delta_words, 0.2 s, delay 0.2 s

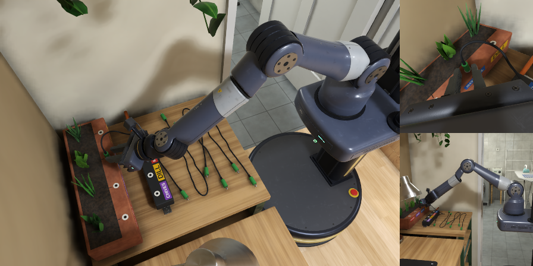R -259 800 462, -82 54 17, 22 2 98, 24. Base. Camera 906, 0 83 56, 100 0 0

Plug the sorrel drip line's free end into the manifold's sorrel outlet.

R right 63 up 37 near 15 tipnear 11 cw 7 tipright 18 B500500500
